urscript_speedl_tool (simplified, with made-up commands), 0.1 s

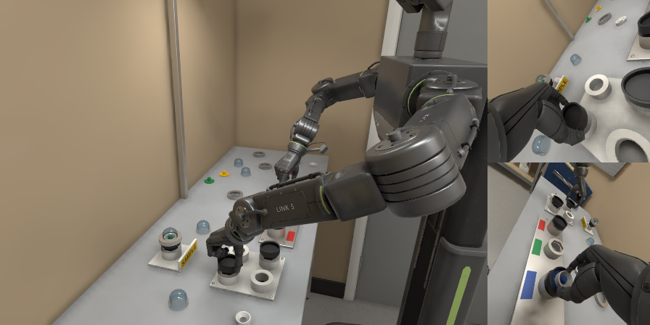R 149 475 984, 0 100 0, -71 0 -70, 17, tips 12 19 104, 12 60 105, 6 38 53, -8 36 47, -18 35 43. L -33 492 624, 0 100 0, 70 0 -71, 31, tips 12 -8 105, 12 -67 106, 5 -37 62, -8 -34 56, -18 -33 50. Base. Camera 547, 0 37 93, 100 -1 0

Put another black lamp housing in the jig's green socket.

right: speedl(in_tool([-0.005, -0.006, -0.051, 0.00, 0.00, 0.00]), a=5)
right: rq_move(189)
right: set_thumb([0.000, -0.021, 0.000])
right: set_index([-0.001, 0.020, 0.000])
right: set_middle([0.000, 0.000, 0.000])
right: set_ring([0.000, 0.000, 0.000])
right: set_little([0.000, 0.000, 0.000])
left: speedl(in_tool([-0.001, 0.002, -0.061, 0.00, 0.00, 0.00]), a=5)
left: rq_move(204)
left: set_thumb([0.004, -0.064, -0.004])
left: set_index([0.011, 0.038, -0.012])
left: set_middle([0.000, -0.004, -0.016])
left: set_ring([0.000, 0.000, -0.021])
left: set_little([0.000, 0.000, 0.000])
set_base([0.000, 0.000, 0.00])
